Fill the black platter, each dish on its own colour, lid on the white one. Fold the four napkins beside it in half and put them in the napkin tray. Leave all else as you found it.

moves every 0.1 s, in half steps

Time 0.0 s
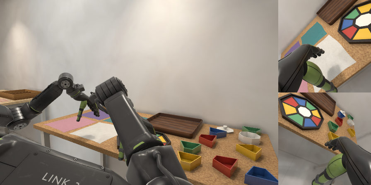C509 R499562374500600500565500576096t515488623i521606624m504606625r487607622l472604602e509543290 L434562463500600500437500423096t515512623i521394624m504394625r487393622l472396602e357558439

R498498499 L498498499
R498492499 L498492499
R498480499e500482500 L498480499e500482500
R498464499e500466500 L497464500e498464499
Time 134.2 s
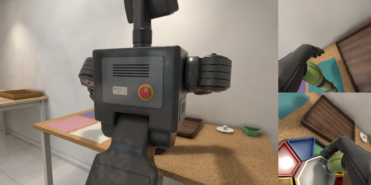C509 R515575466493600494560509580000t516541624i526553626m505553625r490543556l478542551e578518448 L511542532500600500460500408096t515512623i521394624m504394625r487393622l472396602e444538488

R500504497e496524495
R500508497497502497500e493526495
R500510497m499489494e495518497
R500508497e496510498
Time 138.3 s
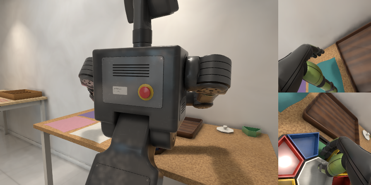C509 R515584466495600492561509579023t515528625i523565626m506566625r490541565l479540559e577533444 L511542532500600500460500408096t515512623i521394624m504394625r487393622l472396602e444538488

R510434499
R534442502500500497500e529452509
R563464506e559434501
R583484510500498497500e576418492
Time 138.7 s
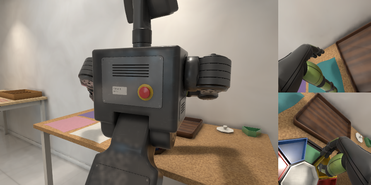C509 R524573467496600493561508579023t515528625i523565626m506566625r490540566l478539560e583523445 L511542532500600500460500408096t515512623i521394624m504394625r487393622l472396602e444538488

R590492512e579420481
R590496512500498497500e577444470
R587498512e574470460
R587498512500498497500e573482452
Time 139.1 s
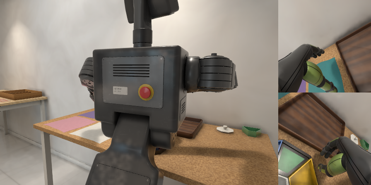C509 R543573470498600493560507580023t515528625i523565626m506566625r490540566l478539560e600511439 L511542532500600500460500408096t515512623i521394624m504394625r487393622l472396602e444538488

R587498512500498497500
R587498512500498497500
R588496513500498497500
R588496513
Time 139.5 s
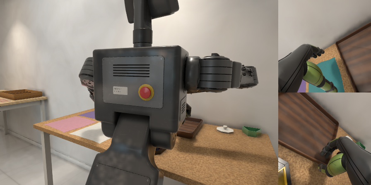C509 R562572473500600493559506581023t515528625i523565626m506566625r490540566l478539560e614507427 L511542532500600500460500408096t515512623i521394624m504394625r487393622l472396602e444538488

R589498510500498497500
R587498512
R587496512500498497500
R588496513
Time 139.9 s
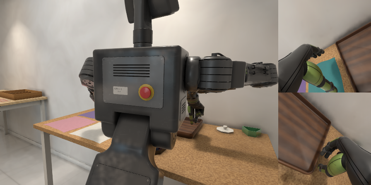C509 R581572476501600492558506581023t515528625i523565626m506566625r490540566l478539560e624504415 L511542532500600500460500408096t515512623i521394624m504394625r487393622l472396602e444538488

R586498513500498497500
R587498512e523506451
R587496512502500496500
R587498512
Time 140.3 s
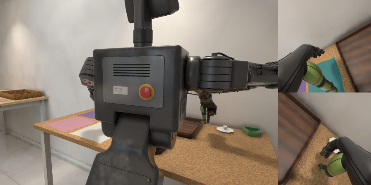C509 R600572478504600493557504582023t515528625i523565626m506566625r490540566l478539560e629504404 L512542532500600500460500408096t515512623i521394624m504394625r487393622l472396602e444538488

R586498513500498497500
R586496513
R587496514500498497500
R586496513
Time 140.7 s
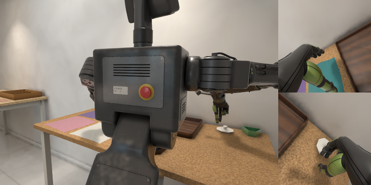C509 R619572481505600492556504583023t515528625i523565626m506566625r490540566l478539560e632504397 L512542532500600500460500408096t515512623i521394624m504394625r487393622l472396602e444538488

R584496511503498497500
R586496513503498497500
R586496513500498497500
R586496513500498497500
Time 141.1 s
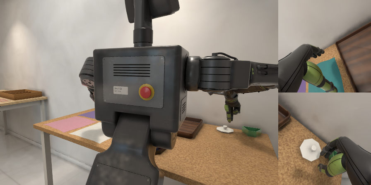C509 R638572484506600493555503584023t515528625i523565626m506566625r490540566l478539560e633504394 L512542532500600500460500408096t515512623i521394624m504394625r487393622l472396602e444538488

R586496513
R586498513502500496500
R584498511502498496500
R583498513e493498525
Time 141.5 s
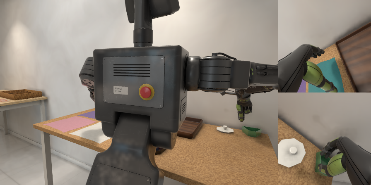C509 R657572487508599493554501584023t515528625i523565626m506566625r490540566l478539560e632505395 L512542532500600500460500408096t515512623i521394624m504394625r487393622l472396602e444538488

R583496513500498497500e489494533
R577498512e487506540
R565506510
R542518506
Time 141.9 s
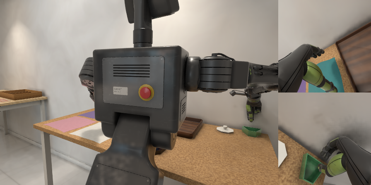C509 R671573489509599493553501585019t515528625i523565626m506558624r490540566l478539560e630505402 L511542532500600500460500408096t515512623i521394624m504394625r487393622l472396602e444538488

R525526505502500496500
R515526505m500513503
Rm500516504
Rm500518504
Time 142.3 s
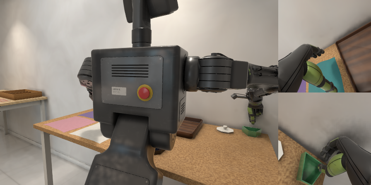C509 R674576488512599496553497585017t515528625i523565626m506555623r490540566l478539560e629508403 L511541531500600500460500408096t515512623i521394624m504394625r487393622l472396602e444538488

Rm500520504
Rt500501500i500499500m500521504
R505506503497500503500m501522504
R500504497503500500500m501523503
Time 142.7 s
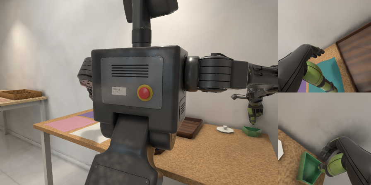C509 R673576488513599497553495585019t515529625i523565626m506560625r490540566l478539560e630508402 L511541531500600500460500408096t515512623i521394624m504394625r487393622l472396602e444538488

R496502490507502496500m500522502
R492500488515502492500m500518501
R492494491519502489500
R495490497522502489500m499508500
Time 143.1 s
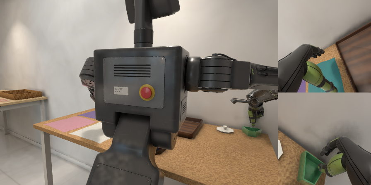C509 R673578487521597509552481583027t515529625i523564626m507577627r490540566l478539560e633508394 L512542532500600500460500408096t515512623i521394624m504394625r487393622l472396602e444538488

R496492501524500487500m499503500
R497496505522500486500m500498500
R497500503518500490500m500494500
R497500503513500494500m500489499
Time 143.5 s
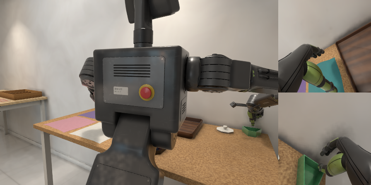C509 R673577488529593523550465579025t515529625i523564626m506574626r490540566l478539560e633513388 L512542532500600500460500408096t515512623i521394624m504394625r487393622l472396602e444538488

R497496500507500496500m500489499
R497496497503500497500
hold
R497498500
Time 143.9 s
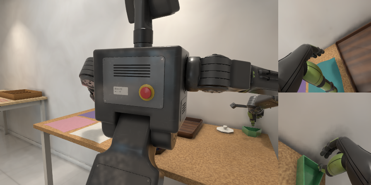C509 R674577488530592525549462578021t515529625i523564626m506565625r490540566l478539560e633514387 L512542532500600500460500408096t515512623i521394624m504394625r487393622l472396602e444538488

Rt500503500i500497500m500497500
R497500500t501505498i500497499m500498499
R497504500498500501500t500502500i500498500m500498500
R498506501497500503500t500505499i500497499m500497499
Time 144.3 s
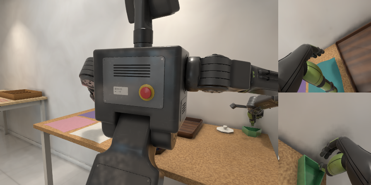C509 R673578488529592524550464579015t515532624i523562625m506562625r490540566l478539560e633514388 L512542532500600500460500408096t515512623i521394624m504394625r487393622l472396602e444538488

R500506503496498501500t501512497i499494499m500494498r500500497l501501498
R500506503496498501500t500501500i500499500m500499500r500501500l501500500
R497508503t500504499i500498500m500498500r500500499l500500499
R498508501498500501500t499493502i501503501m500502502r500500502l500500501
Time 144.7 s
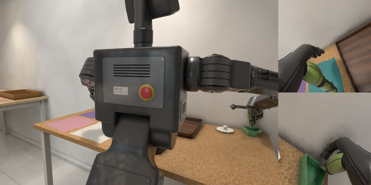C509 R674581489528593522549466580005t515538623i523558625m506559624r490540565l479539559e633514390 L512542532500600500460500408096t515512623i521394624m504394625r487393622l472396602e444538488

R498508501498500501500m500502501
R497506500498500501500r500500501
R497508500
R497510500
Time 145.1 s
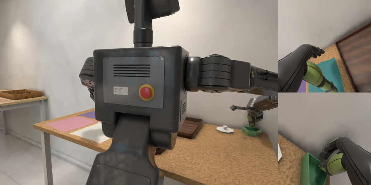C509 R674583489527594521550467580013t515533624i524561625m506561625r490540566l479539560e632515391 L512542532500600500460500408096t515512623i521394624m504394625r487393622l472396602e444538488

R496510498
R497508497
R499508498
R497508500
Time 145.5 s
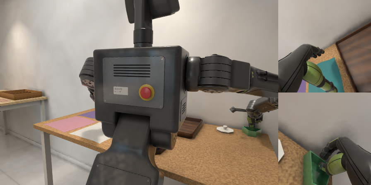C509 R674585489527594521550467580013t515533624i524561625m506561625r490540566l479539560e632516392 L512542532500600500460500408096t515512623i521394624m504394625r487393622l472396602e444538488

R497508500
R499508498
R499506498
R499504498
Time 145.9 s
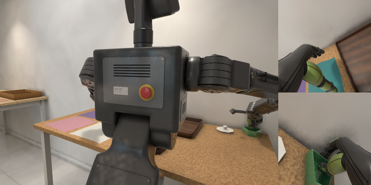C509 R674588489527594521550467580013t515533624i524561625m506561625r490540566l479539560e631518392 L512542532500600500460500408096t515512623i521394624m504394625r487393622l472396602e444538488

hold
R496498498
hold
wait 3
R496496498
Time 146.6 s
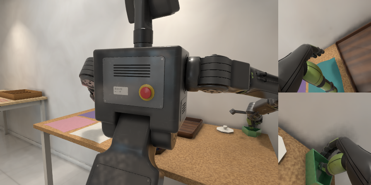C509 R674588489527594521550467580013t515533624i524561625m506561625r490540566l479539560e631518392 L512542532500600500460500408096t515512623i521394624m504394625r487393622l472396602e444538488

R496494498
hold
hold
hold
R499498498498500501500
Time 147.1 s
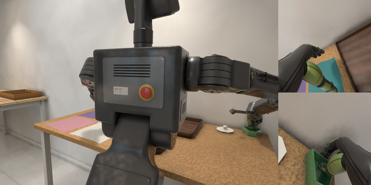C509 R674588489527594521550467580013t515533624i524561625m506561625r490540566l479539560e631518392 L512542532500600500460500408096t515512623i521394624m504394625r487393622l472396602e444538488

R497498497496500501500
R495496497494500502500
R493494495493500504500
R493496492490500506500
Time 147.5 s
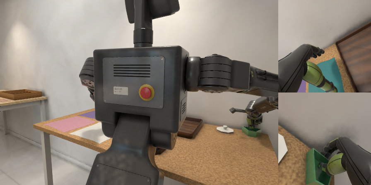C509 R673588488525595517551473582013t515533624i524561626m506561626r490540566l479539560e632516393 L512542532500600500460500408096t515512623i521394624m504394625r487393622l472396602e444538488

R493498492488500508500
R495498491487500506500
R495498491487500506500m500499500
R495496491488500508500e497480518
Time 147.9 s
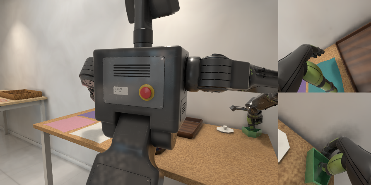C509 R672588486519598508552483584014t515533624i524561626m506561626r490540566l479539560e631512396 L512542532500600500460500408096t515512623i521394624m504394625r487393622l472396602e444538488

R492496491488500508500
R492496491488500505500
R493498492490500506500
R493498492490500506500
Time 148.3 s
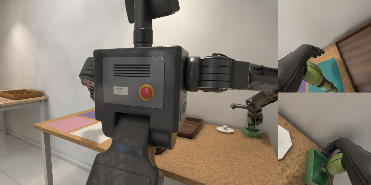C509 R671588485514599500553492585014t515533624i524561626m506561626r490540566l479539560e631509398 L512542532500600500460500408096t515512623i521394624m504394625r487393622l472396602e444538488

R493498492490500506500
R495498494491500505500
R496496495493500504500
R496496495
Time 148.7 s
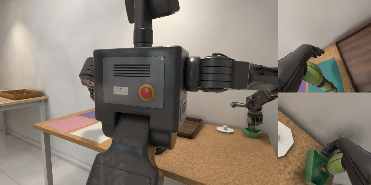C509 R671588484511599494553499585013t515533624i524561626m506561626r490540566l479539560e630509400 L512542532500600500460500408096t515512623i521394624m504394625r487393622l472396602e444538488

R496496498498500501500
hold
hold
hold
Rt500505500i500494500m500494500
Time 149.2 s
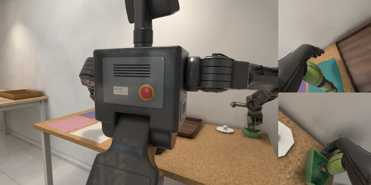C509 R670588483510599493553500585013t515533624i524561626m506561626r490540566l479539560e630509400 L512542532500600500460500408096t515512623i521394624m504394625r487393622l472396602e444538488

hold
Rt500505500i500494500m500494500
R497498497t500505500i500493500m500501500
Rt500505500
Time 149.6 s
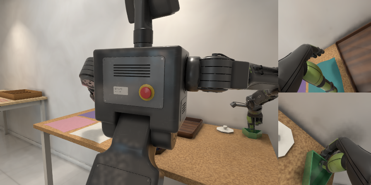C509 R670588483510599493553500585002t515538625i525554627m506556626r490540566l479539560e630509400 L512542532500600500460500408096t515512623i521394624m504394625r487393622l472396602e444538488

Rt500501499i499497499m500498499
Rt501510496i498493497m500492497r500500499l500500499
Rt503521491i497489495m499488495r500500497l500500497
Rt504530486i497488494m499487493l501500497
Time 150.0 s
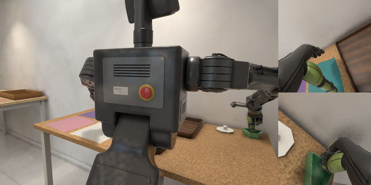C509 R670588483510599493553500585000t514538625i524550625m506551624r490540564l479539558e630509400 L512542532500600500460500408096t515512623i521394624m504394625r487393622l472396602e444538488

R499492498i497489494m499490494r500500497
R497480497t504531486m499489495r500500497l501501498
R496464498m498488494l501500498
R495452497t504529486r500500497l500500498
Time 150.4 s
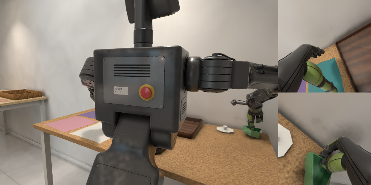C509 R670584483510599493553500585000t515540624i526551625m509553625r490540561l479540555e631507399 L512542532500600500460500408096t515512623i521394624m504394625r487393622l472396602e444538488

R493446495i494487495m496486493l500500498
R493442495r500501497l500500498
R486446496
R470454497t505528487i497484493m500488494r500501498l500501498
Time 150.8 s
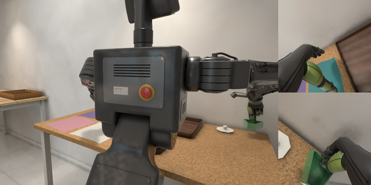C509 R668573482510599494553500585000t514540624i521553626m503551625r490541558l479540553e632502395 L512542532500600500460500408096t515512623i521394624m504394625r487393622l472396602e444538488

R456466496e502476487
R446482496
R442492497497502500500t505528487i501481492m503492495r499501499l500501499
R441496499
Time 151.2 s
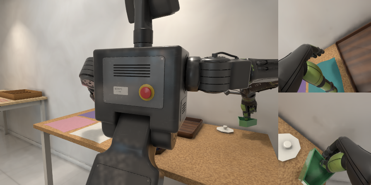C509 R657570482510599493553501584000t515540624i522553626m503550624r490542557l478541551e633498392 L512542532500600500460500408096t515512623i521394624m504394625r487393622l472396602e444538488

R441496499
R442498497t503528487i497485493m501489494r500501499
R439496497
R441496499i495488494m502488493
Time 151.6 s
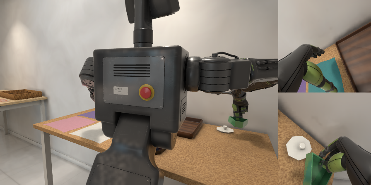C509 R645570482510599493554501584000t514538625i527549625m501551625r490542556l478542551e633498392 L512542532500600500460500408096t515512623i521394624m504394625r487393622l472396602e444538488

R441496499498502501500i493491496r500501500
R442496497
R442496497t503530486i495488494
R442496497t502529486i496485493m499489494
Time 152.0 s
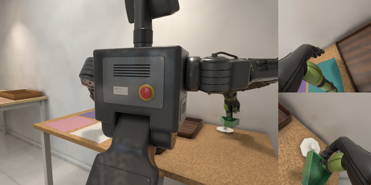C509 R634570482510599492554501584000t515539624i523552626m507551625r490543556l478542551e632497394 L512542532500600500460500408096t515512623i521394624m504394625r487393622l472396602e444538488

R439498497
R439498497498502501500e493490522
R442498497
R443496499
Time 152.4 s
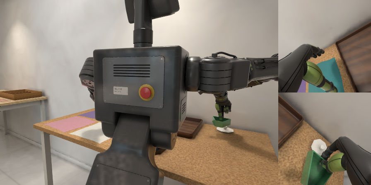C509 R620570482509599492555502583000t515539624i520552625m508551624r490543556l478542551e631496398 L512542532500600500460500408096t515512623i521394624m504394625r487393622l472396602e444538488

R442496497
R442496497
R442496497
R442496497498502501500
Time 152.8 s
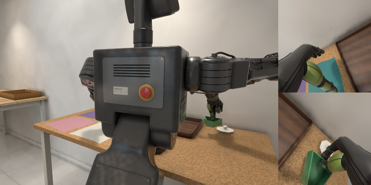C509 R608570482509599491555502583000t515539624i520552625m508551624r490543556l478542551e629496403 L512542532500600500460500408096t515512623i521394624m504394625r487393622l472396602e444538488

R452498497
R475498498
Rt501529486m497488493
hold
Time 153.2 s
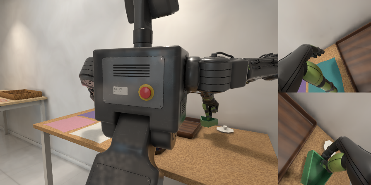C509 R603570482508599491556503583000t514540624i519552626m504551624r490543556l478542551e628496406 L511542532500600500460500408096t515512623i521394624m504394625r487393622l472396602e444538488

hold
Rm502490495
hold
hold
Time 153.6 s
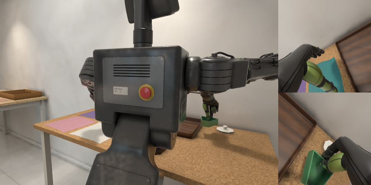C509 R604570482508599491556503583000t513540624i519552626m504551625r490543556l478542551e628496406 L512542532500600500460500408096t515512623i521394624m504394625r487393622l472396602e444538488

R500498500
hold
Rt501528486i501484493
hold
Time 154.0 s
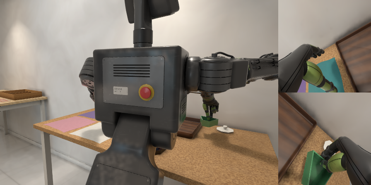C509 R604570482508599491556503583000t514540624i522552626m505551625r490543556l478542551e628496406 L512542532500600500460500408096t515512623i521394624m504394625r487393622l472396602e444538488

R496498498t500528487i499487495m500488494
R476496497i497496499m500487493
R455496497
R444496496t504530486i497493497m504489493
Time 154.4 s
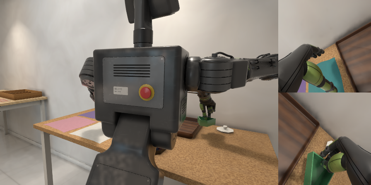C509 R598570482508599491556503583000t511540624i525552626m501552625r490543556l478542551e627496409 L512542532500600500460500408096t515512623i521394624m504394625r487393622l472396602e444538488

R442498497499502498500t504529487i496490496
R442498497
R442498497t503527487i496489495m500485492
R442496497
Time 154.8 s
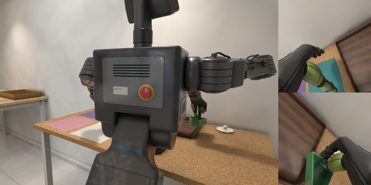C509 R585570482509599490557503582000t512541624i524552626m505553625r490543556l478542551e622496417 L511542532500600500460500408096t515512623i521394624m504394625r487393622l472396602e444538488

R442496497
R442496497498502501500
R444498496
R444498496
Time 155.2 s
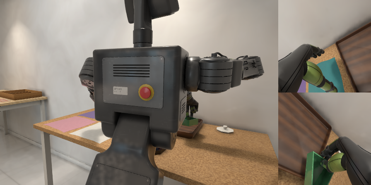C509 R573570482508599489557504582000t512541624i524552626m505553625r490543556l478542551e616497425 L511542532500600500460500408096t515512623i521394624m504394625r487393622l472396602e444538488

R444498496t504527487i497487495
R443496499
R443496499498502501500
R444496496
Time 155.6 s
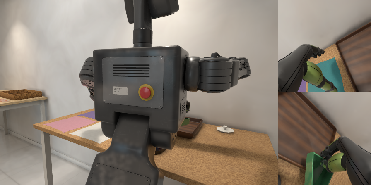C509 R561569482508599489558505581000t512540624i525552626m505553625r490543556l478542551e609498433 L511542532500600500460500408096t515512623i521394624m504394625r487393622l472396602e444538488

R444498496
R444498496
R444498496
R444496496501502502500
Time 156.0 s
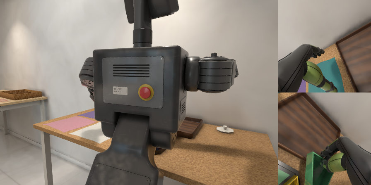C509 R548569482508599489558505581000t512540624i525552626m505553625r490543556l478542551e600499440 L511542532500600500460500408096t515512623i521394624m504394625r487393622l472396602e444538488

R444496496t505527487
R444496496
R445498498
R445498498498500501500
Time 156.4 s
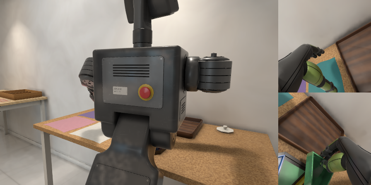C509 R536569482507599489559505581000t513540624i525552626m505553625r490543556l478542551e590500445 L511542532500600500460500408096t515512623i521394624m504394625r487393622l472396602e444538488

R445498498498502501500
R451502495e455516518
R459506496e465532512
R476512497e483540504
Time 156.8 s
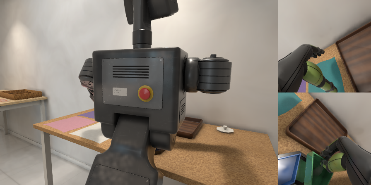C509 R527570481507599488560505580000t513540624i525552626m505553625r490543556l478542551e581504449 L511542532500600500460500408096t515512623i521394624m504394625r487393622l472396602e444539488

R490516498e494536500
R502512499t506528487i496487494
hold
hold
